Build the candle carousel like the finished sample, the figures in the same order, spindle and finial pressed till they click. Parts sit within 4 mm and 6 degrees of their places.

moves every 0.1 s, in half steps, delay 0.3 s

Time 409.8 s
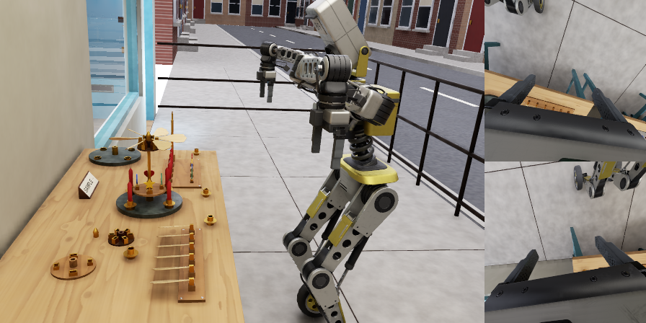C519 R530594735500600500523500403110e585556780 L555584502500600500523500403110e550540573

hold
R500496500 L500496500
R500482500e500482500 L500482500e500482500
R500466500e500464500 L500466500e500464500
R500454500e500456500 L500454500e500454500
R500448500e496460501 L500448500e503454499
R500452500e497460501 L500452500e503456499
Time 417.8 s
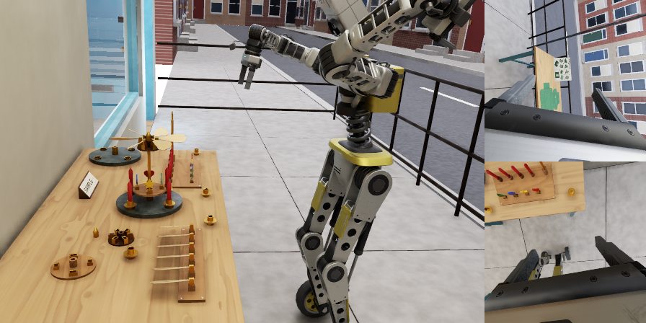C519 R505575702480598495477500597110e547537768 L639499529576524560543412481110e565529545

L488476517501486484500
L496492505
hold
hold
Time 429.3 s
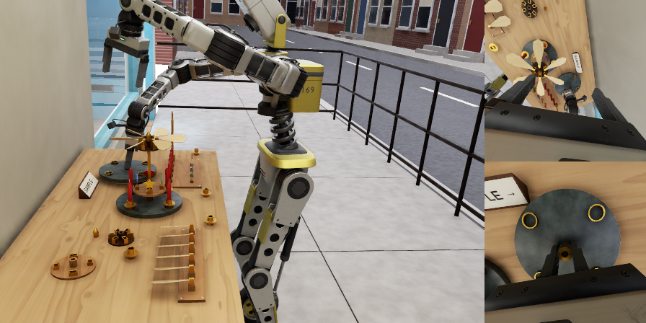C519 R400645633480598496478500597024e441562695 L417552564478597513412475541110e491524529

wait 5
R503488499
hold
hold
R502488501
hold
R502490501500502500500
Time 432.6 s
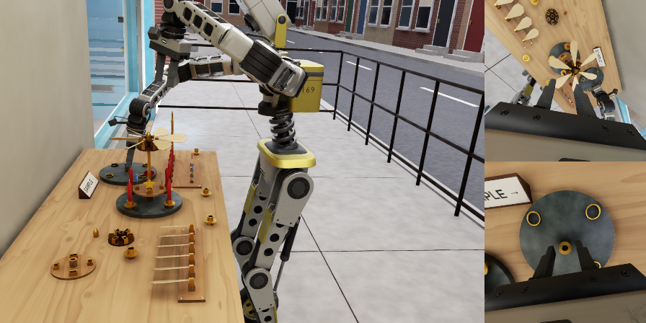C519 R402640633480598495478500597040e441561696 L452552554482598510423480561036e513529514

R472496626501506498500 L596570473490532499500
R471502629501506498500 L575596477490532499500
R479502628500506500500 L548614483490530499500
R492500628500506500500 L526622492491528501500
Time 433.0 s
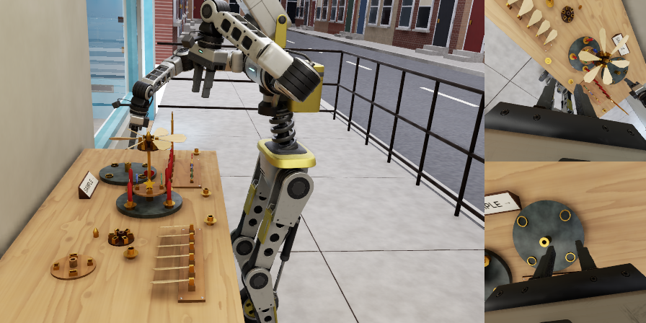C519 R400629650479598496480500598040e442552710 L477559546484598506438485577036e535538507

R514494625502506501500 L510626497491526501500
R540490619502508501500e568482586 L503628499491524501500
R568484605500508500500 L501628498492524504500
R590482590501508498500 L499626497492524504500
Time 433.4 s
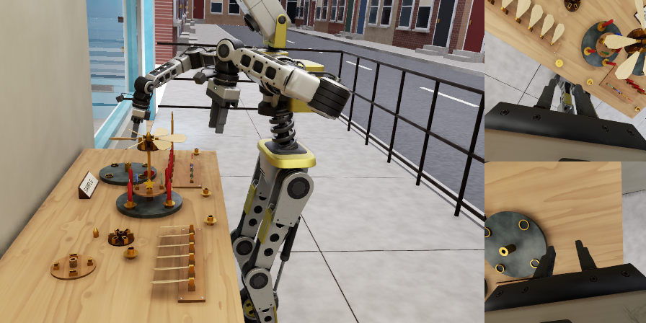C519 R397629678479598496485500599040e451552729 L486584543485599503456491590036e554547508

R606480574501506498500 L499626497492524504500
R612478563501506498500 L496628499494522506500
R612478555500506500500 L498624499494522506500
R605480551502506501500 L498616499494520504500
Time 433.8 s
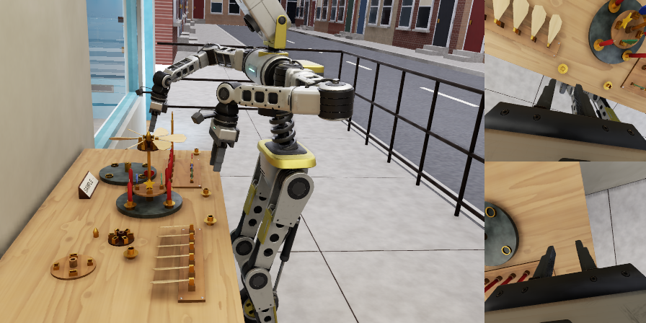C519 R413625699479598498490500600040e469549749 L486612543483599500474496596036e559549509

R584486539 L494592498497514503500
R558490528501502498500 L494564498497508501500
R531494515501502498500 L496532499e476504496
Re510502501 Le491498497
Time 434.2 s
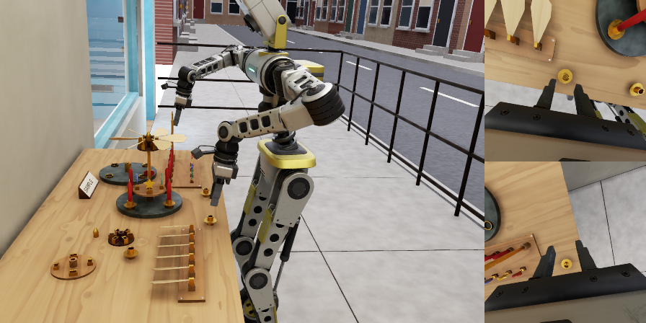C519 R436620711478598499494500600040e494550761 L486638543480598499490499599036e552551508

hold
hold
hold
hold
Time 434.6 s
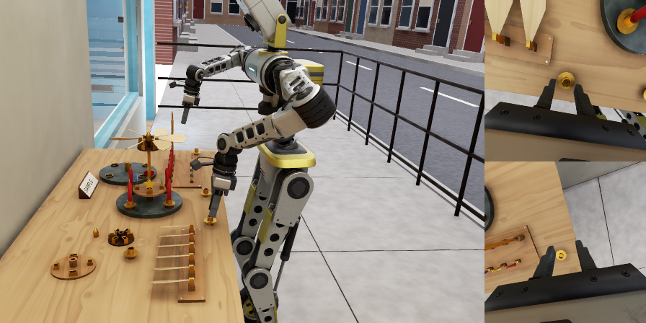C519 R442619714479598499495500600040e504550763 L486644543480598498492500600036e546553507

hold
hold
R499502502
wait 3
L495514502499500502500
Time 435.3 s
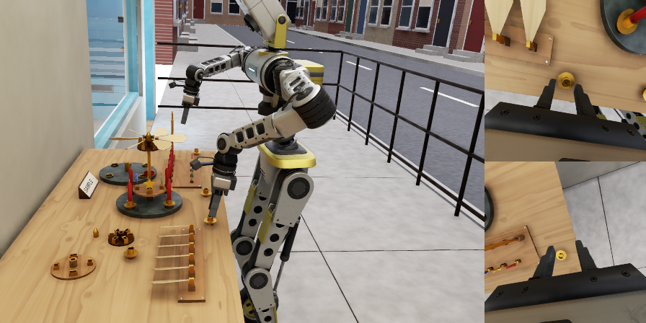C519 R442619714479598500495499600040e504551763 L485644543480598498492500600036e546553507

L492526504
L493526502
L496520501
L498512499
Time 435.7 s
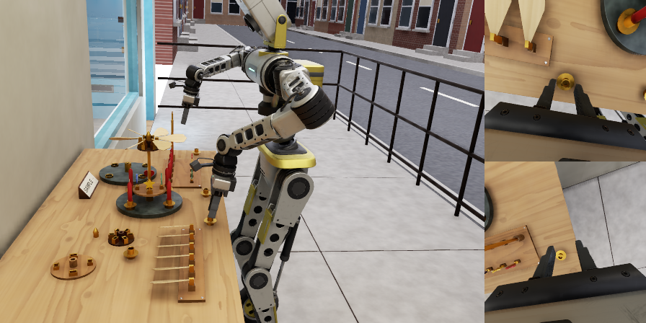C519 R442620714479598500495499600040e504551763 L485645543479598498492500600036e545553507

L500504500502500501475
hold
hold
hold
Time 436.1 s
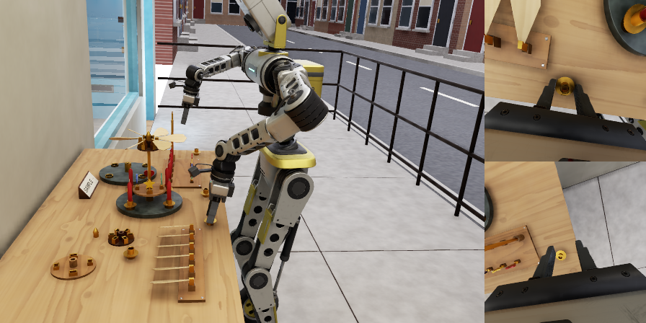C519 R442620714479598500495499600040e504551763 L484649543479598498492500600035e542555507

L500494500
L500470500500500500493
L500440500500502500504
L500406500500506500500
L499384502500510500500
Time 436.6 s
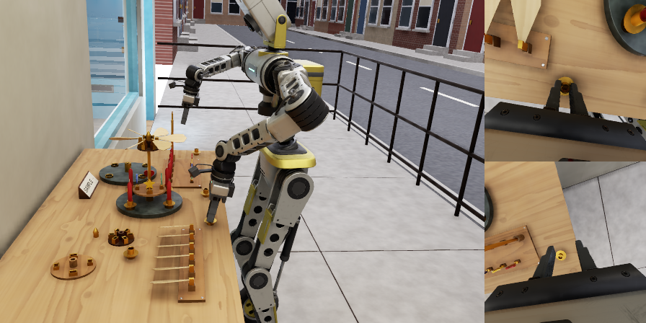C519 R442620714479598500495499600040e504551763 L484649543479598499492499600017e542555507

L499374502498512499500
L499372502498512499500
L497370503500512500500e525500508
L491372508501512498500e502500501
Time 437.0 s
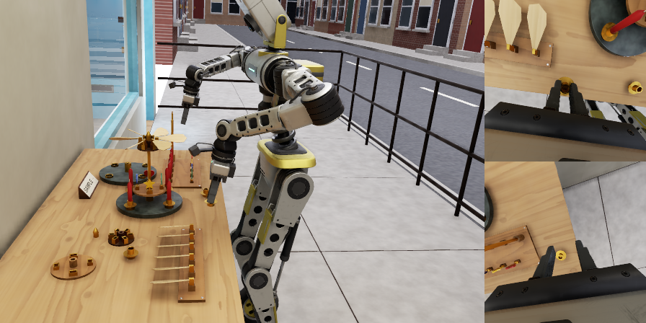C519 R442620714479598500495499600040e504551763 L484630543478598500496500600017e553551508

L476378521501514498500
L456386536500516500500
L435410554500516500500
L417434569500514500500e364452496
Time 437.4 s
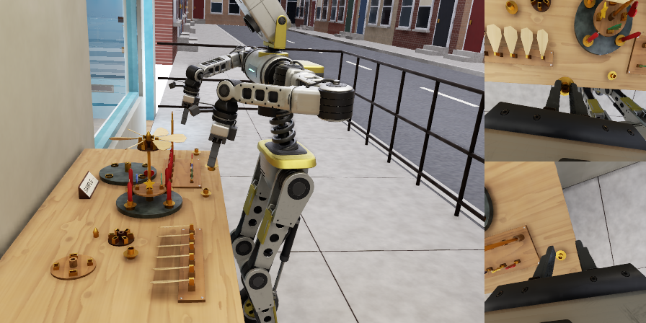C519 R442620714479598500495499600040e504551763 L483603544478598501505500600017e558550509

L407460580500514500500e356448512
L404480583500514500500e361452529
L403494587502512501500
L404500590501510503500
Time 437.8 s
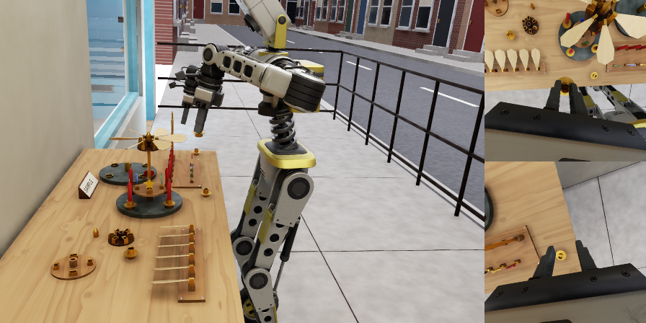C519 R442620714479598500495499600040e504551763 L471583555479598503516500599017e535543507

L408502595501512503500
L415500600501512503500
L421500606502512501500
L428500611499512502500
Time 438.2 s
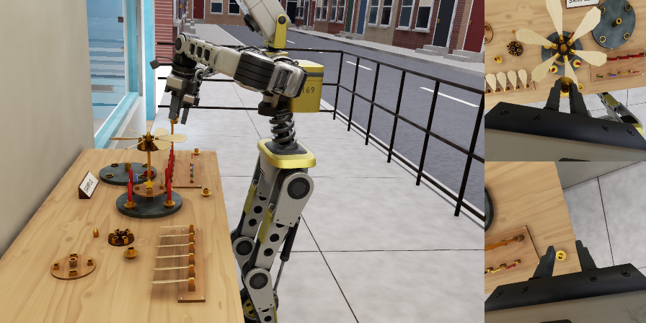C519 R442620714479598500495499600040e504551763 L450580574480598505525500597017e506534515

L435502615499512502500e421488596
L443502618501512503500
L450500620502512501500
L454504622502512501500
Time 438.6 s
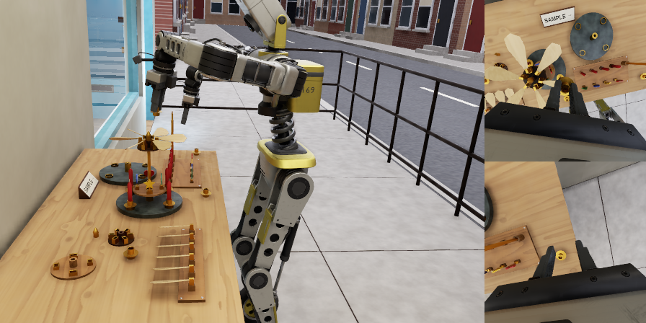C519 R442620714479598500495499600040e504551763 L433580596481598507534500594017e484532533

L456516622501512503500
L460534617501514503500
L465562602502516501500
L469586585502516501500
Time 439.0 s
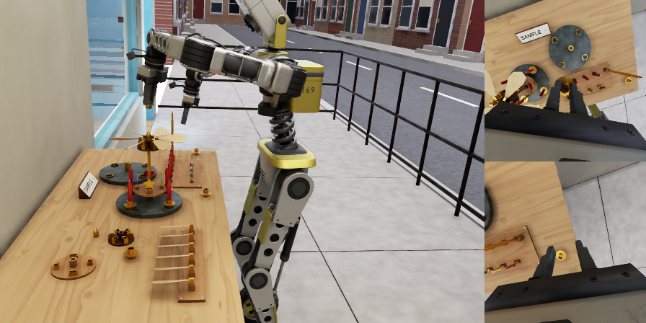C519 R442620714479598500495499600040e504551763 L424580619482598508541500591017e471531556

L479608556501514503500
L487624532501514503500
L494632513502512501500
L497632503500512500500
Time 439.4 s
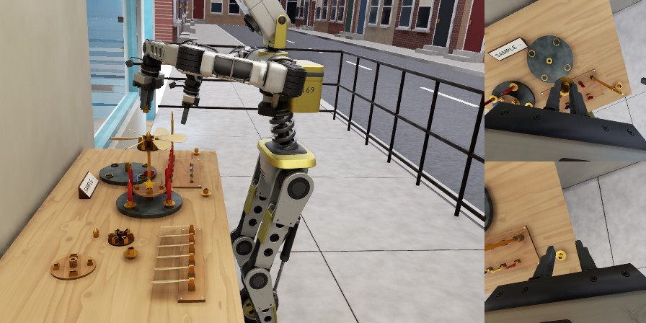C519 R442620714479598500495499600040e504551763 L415592645483598511552500585017e465539579

L498628499499512502500
L501618498499510502500
L501594498500506500500
L501564498500504500500
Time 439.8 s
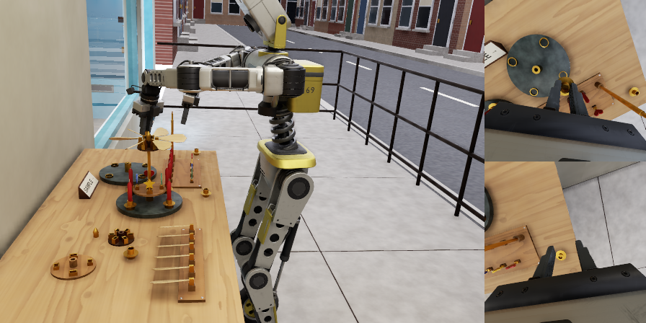C519 R442620714479598500495499600040e504551763 L414619649484598513560500580017e464554585

L500532500
L500510500
hold
hold
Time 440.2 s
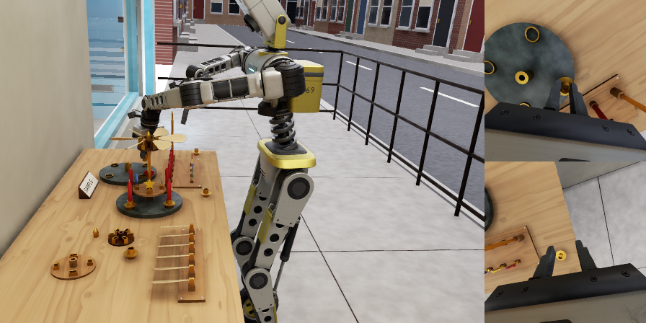C519 R442620714479598500495499600040e504551763 L413640649484598514564500577017e466565588

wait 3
L501502498
L503506499
L503510499
L500512500
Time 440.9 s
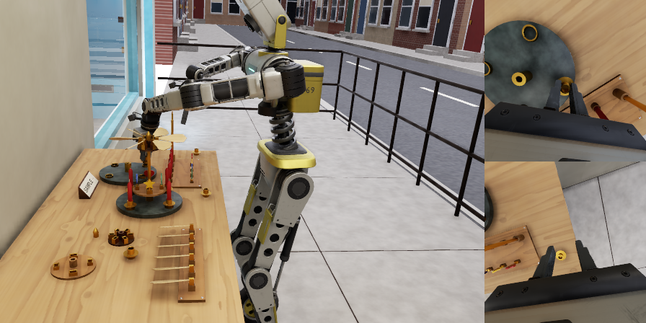C519 R442620714479598500495499600040e504551763 L414641649484598514564500576017e467566589

L499512502
L502512501
L502514501
hold
